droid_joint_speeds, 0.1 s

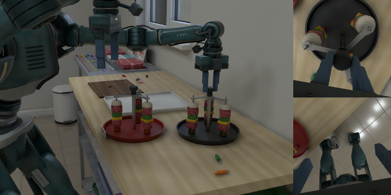R joints 116 29 -85 110 -62 98 -95, 346 -69 333, 0 0 -100, 0 -100 0, 110. L joints 83 26 -67 48 -108 100 140, 623 266 176, 1 0 -100, 86 50 0, 30. Torso joints 386. Base. Camera 609 -907 499, -18 94 -30, 98 19 0

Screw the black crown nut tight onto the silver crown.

[0.00, 0.00, 0.00, 0.00, 0.00, 0.00, 0.00, 0.00, 0.06, -0.02, -0.15, -0.05, 0.09, -0.02, -2.08, 1.00, 0.000, 0.000, 0.000, 0.00]
